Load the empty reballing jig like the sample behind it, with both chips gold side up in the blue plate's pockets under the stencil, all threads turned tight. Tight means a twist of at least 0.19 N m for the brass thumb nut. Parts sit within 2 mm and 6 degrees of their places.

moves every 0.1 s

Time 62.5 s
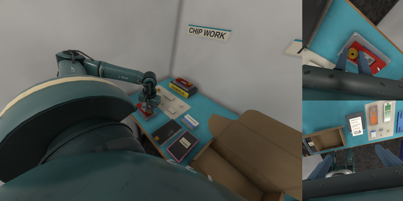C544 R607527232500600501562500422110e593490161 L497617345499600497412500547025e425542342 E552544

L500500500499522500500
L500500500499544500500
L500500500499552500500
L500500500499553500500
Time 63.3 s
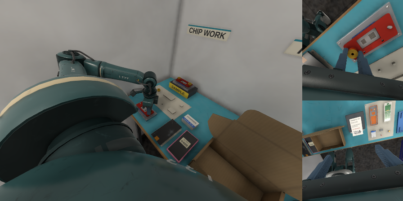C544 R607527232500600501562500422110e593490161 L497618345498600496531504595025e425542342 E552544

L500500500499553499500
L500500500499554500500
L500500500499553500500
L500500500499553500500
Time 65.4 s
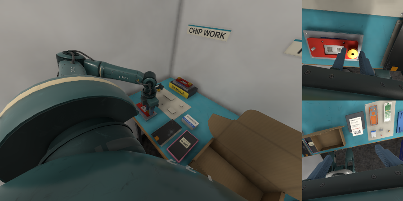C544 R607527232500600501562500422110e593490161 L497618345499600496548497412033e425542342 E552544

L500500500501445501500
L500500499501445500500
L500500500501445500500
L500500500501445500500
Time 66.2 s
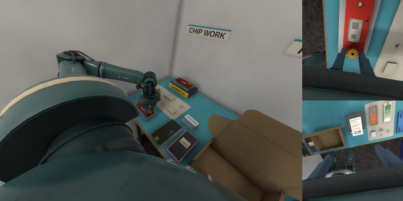C544 R607527232500600501562500422110e593490161 L497618345498600497585503553033e425542342 E552544

L500500500501444501500
L500500500501444501500
L500500500501445500500
L500500500501445500500
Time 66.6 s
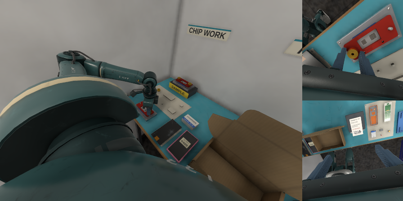C544 R607527232500600501562500422110e593490161 L497618345498600497508504600033e425542342 E552544

L500500500501445501500
L500500500501445501500
L500500500501444501500
L500500500501444500500
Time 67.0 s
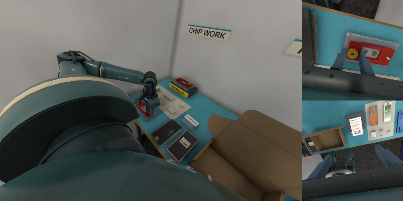C544 R607527232500600501562500422110e593490161 L497618345498600496432501574033e425542342 E552544

L500500500501445500500
L500500500501445501500
L500500500501445501500
L500500500501445501500
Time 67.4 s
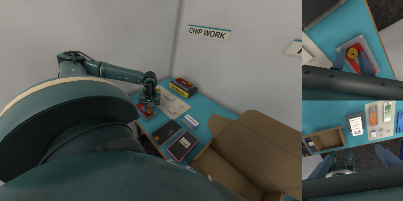C544 R607527232500600501562500422110e593490161 L497618345498600496400498501033e425543342 E552544

L500500500501445500500
L500500500501445500500
L500500500501445501500
L500500500501445501500
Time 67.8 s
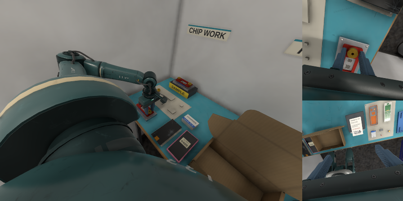C544 R607527232500600501562500422110e593490161 L497618345498600496431496427033e425542342 E552544

L500500500501448501489
L500500500501468500500
L500500500500494500500
L500500500499521500500
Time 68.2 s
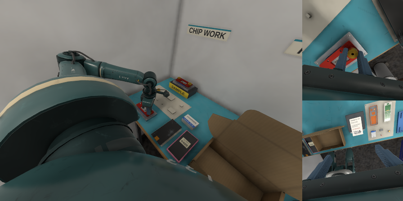C544 R607527232500600501562500422110e593490161 L497618345498600496471496404025e425542342 E552544

L500500500499542500500
L500500500499552499500
L500500500499555499500
L500500500499556500500
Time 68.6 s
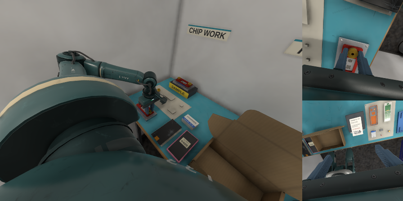C544 R607527232500600501562500422110e593490161 L497618345498600496422496437025e425542342 E552544

L500500500499556500500
L500500500499555499500
L500500500499555499500
L500500500499555500500
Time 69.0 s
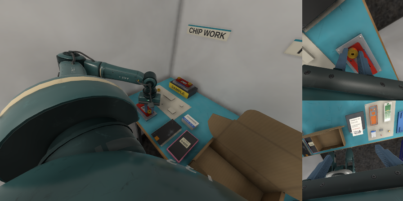C544 R607527232500600501562500422110e593490161 L497618345498600496403499524025e425543342 E552544

L500500500499555500500
L500500500499555499500
L500500500499556499500
L500500500498556499500
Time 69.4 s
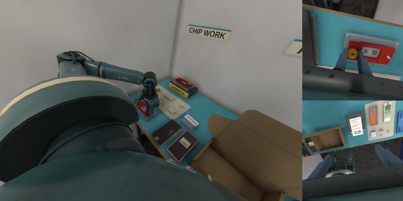C544 R607527232500600501562500422110e593490161 L497618345498600497452502588025e425543342 E552544

L500500500498555500500
L500500500499555500500
L500500500499556499500
L500500500498555499500
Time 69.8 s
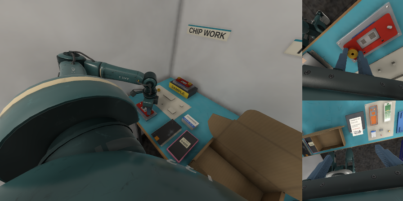C544 R607527232500600501562500422110e593490161 L497618345498600497532503595025e425543342 E552544

L500500500498555500500
L500500500499556500500
L500500500499556500500
L500500500499555500500
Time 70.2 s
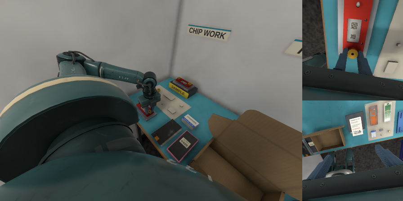C544 R607527232500600501562500422110e593490161 L497618345498600497586503550025e425543342 E552544

L500500500499555500500
L500500500499555499500
L500500500498555499500
L500500500499556500500
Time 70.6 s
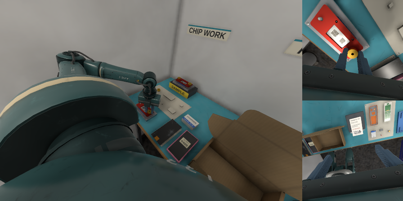C544 R607527232500600501562500422110e593490161 L497618345499600496592500462025e425543342 E552544

L500500500499556500500
L500500500499555499500
L500500500499551499500
L500500500499533500500
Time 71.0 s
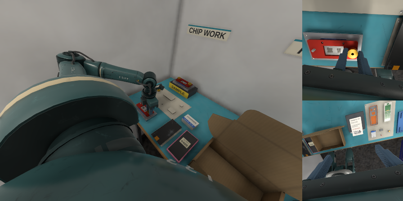C544 R607527232500600501562500422110e593490161 L497618345499600496537497407025e425543342 E552544

hold
hold
L500500500500500500500
L500500500500500500510
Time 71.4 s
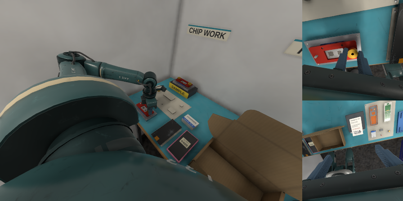C544 R607527232500600501562500422110e593490161 L497618345498600496526497404025e425543342 E552544

L500500500500499500508
L500500500500494500500
L500500500500477500500
L500500500501458500500
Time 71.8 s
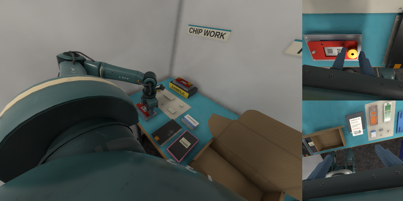C544 R607527232500600501562500422110e593490161 L497618345498600496548497412033e425543342 E552544

L500500500501448500500
L500500500501446500500
L500500500501445501500
L500500500501445501500
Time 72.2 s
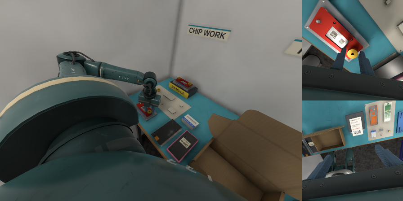C544 R607527232500600501562500422110e593490161 L497618345498600497594500465033e425543342 E552544

L500500500501445500500
L500500500501444500500
L500500500501444500500
L500500500501445500500
